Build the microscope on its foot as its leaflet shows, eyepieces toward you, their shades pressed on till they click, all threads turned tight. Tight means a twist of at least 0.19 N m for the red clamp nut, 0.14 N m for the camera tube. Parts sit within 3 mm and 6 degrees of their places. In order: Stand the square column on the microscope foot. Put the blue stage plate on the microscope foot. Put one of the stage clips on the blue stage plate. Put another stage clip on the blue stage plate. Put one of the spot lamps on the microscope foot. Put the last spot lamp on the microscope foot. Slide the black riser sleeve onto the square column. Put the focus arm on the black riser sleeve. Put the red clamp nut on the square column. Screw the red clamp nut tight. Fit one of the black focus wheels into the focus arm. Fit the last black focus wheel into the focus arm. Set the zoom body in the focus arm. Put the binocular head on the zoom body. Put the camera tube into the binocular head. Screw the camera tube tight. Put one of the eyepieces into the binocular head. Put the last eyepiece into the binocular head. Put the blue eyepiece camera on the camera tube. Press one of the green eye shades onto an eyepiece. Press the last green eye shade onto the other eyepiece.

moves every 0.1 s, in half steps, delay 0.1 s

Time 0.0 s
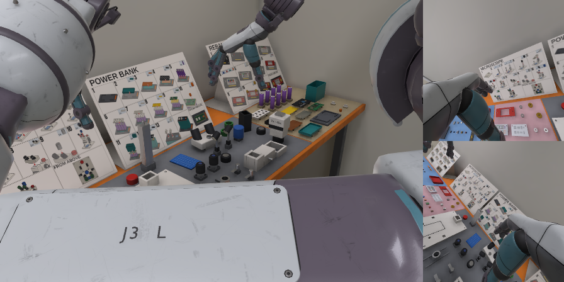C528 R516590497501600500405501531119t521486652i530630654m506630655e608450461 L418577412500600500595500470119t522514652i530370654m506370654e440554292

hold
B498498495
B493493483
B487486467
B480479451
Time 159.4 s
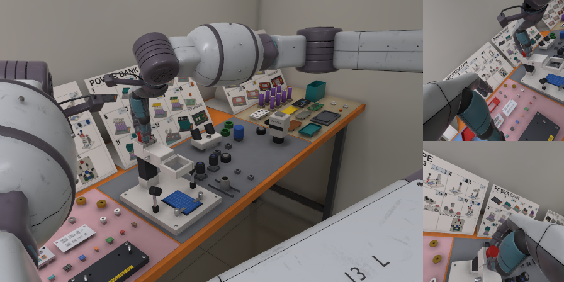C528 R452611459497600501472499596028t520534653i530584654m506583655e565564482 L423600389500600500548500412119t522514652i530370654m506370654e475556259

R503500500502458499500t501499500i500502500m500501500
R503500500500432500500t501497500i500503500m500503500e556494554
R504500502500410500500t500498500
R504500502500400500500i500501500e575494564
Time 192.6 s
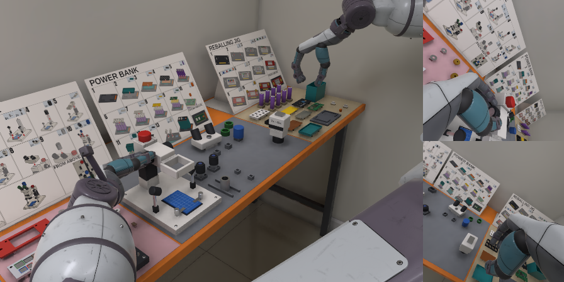C528 R577602533501600499425501566041t522527653i530589655m506589654e711549501 L452621445564502577568452445028t522468653i530420655m506418654e475593282

Lt499507500i500490500m500493500
L501500502t499508500i500492500
Lt499507500
hold
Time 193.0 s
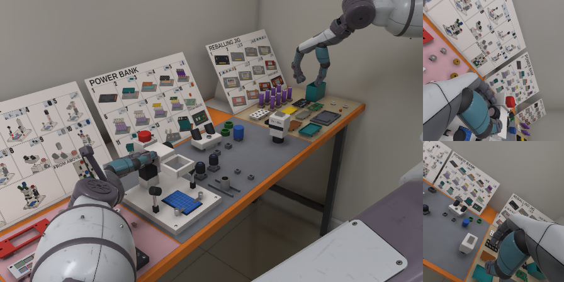C528 R577602533501600499425501566041t522527653i530589655m506589654e711549501 L452621445564502577568452445042t522474653i530411655m506412654e475593282

hold
R494506499t500496500i500504500m500504500 L494500492
R482514496500498500500t500493500i500507500m500507500 L481500477t500501500
R464530494500496500500t500490500i500510500m500510500 L468494459496502508500t499500500
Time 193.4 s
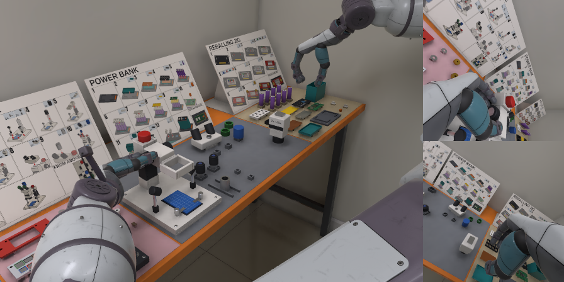C528 R576603533501600499425501566048t521524653i530592655m506592655e710550502 L450621443564502577568452444045t521477653i530411655m506411654e476594281

R444544491500496500500t500489500i500511500m500511500 L462486446489510523500t500497500e493456470
R433556489500494500500 L461474439482518537500t500496500
R430560488500494500500 L463468438477524546500
R439558490501494502500t500498500 L467464437473526551500
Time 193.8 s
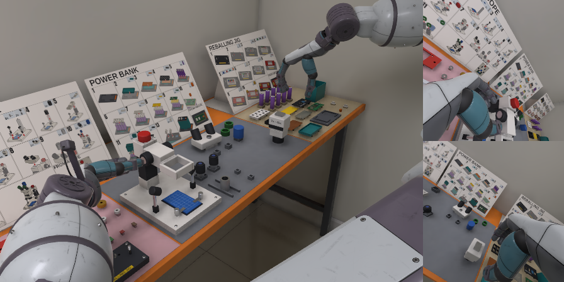C528 R565612531501600499423502563068t521514653i530602655m506603654e702553506 L444618433568520571572461442043t521474653i530411655m506411654e474586276

R450550492501496502500 L470462438472526554500
R465540493 L472462437474526556500
R480530497501498502500 L470464438472526554500
R492520499 L473466438472528554500
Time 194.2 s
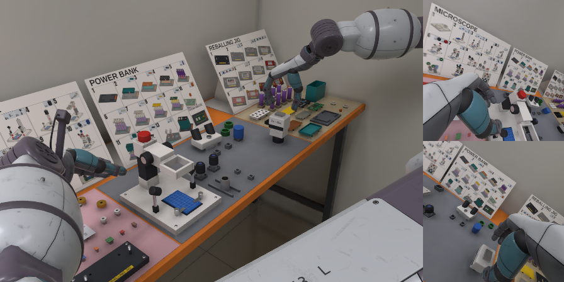C528 R555622530501600499421501561070t521513653i530603655m506603654e691560510 L436612417562562549572480434042t521473653i530411655m506411654e472571270

L474466440472528554500e499452481
L475466441472526554500e500456483
L477466440472526554500e503460480
L478470442471526553500
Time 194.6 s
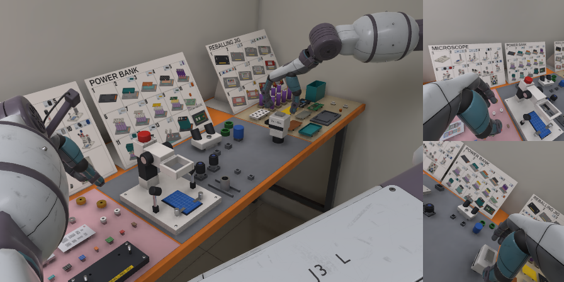C528 R555623530500600499421500561070t521513653i530603655m506603654e691560510 L430606404538589525564493424042t521473653i530411655m506411654e473562266

L479472444474526550500
L481476450477522544500
L484480457480518537500
L489486468484514529500
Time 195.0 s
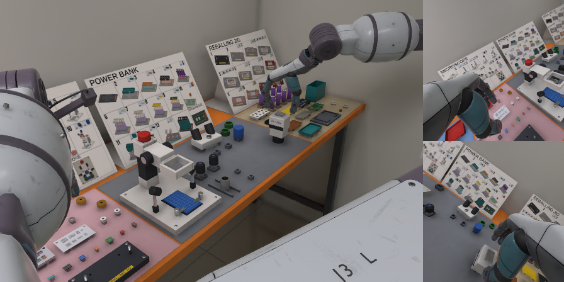C528 R555623530500600499421500561070t521513653i530603655m506603654e691560510 L424601392510599506553500415042t521473653i530411655m506411654e474558261

L494490477490510520500
L495494486494506512500
hold
hold
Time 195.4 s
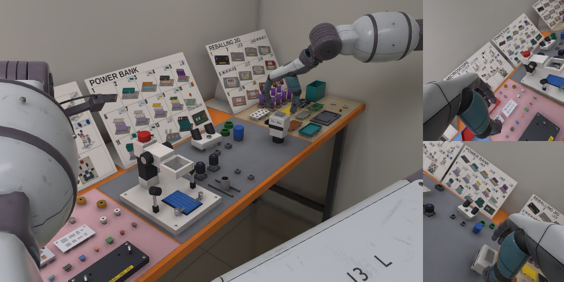C528 R555623530500600499421500561070t521513653i530603655m506603654e691560510 L423600389500600500549500413042t521473653i530411655m506411654e475556259

hold
hold
R500514500
R500530500
R500544500e496506501
